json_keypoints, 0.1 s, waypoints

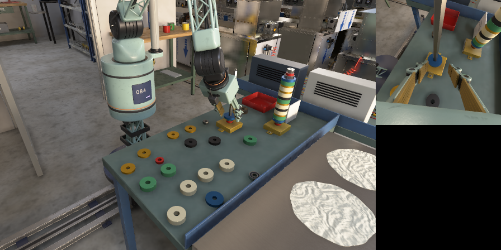R 674 105 94, -12 56 -82, 98 20 0, 71. Camera 1252 -669 609, -63 58 -52, 67 75 2
{"arm": {"points": [688.2, 36.9, 192.4, 629.6, 95.3, 94.2, 719.0, 113.8, 94.3]}}

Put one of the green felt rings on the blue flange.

{"arm": {"points": [779.9, 39.7, 178.5, 720.9, 97.6, 80.3, 810.1, 117.0, 80.5]}}
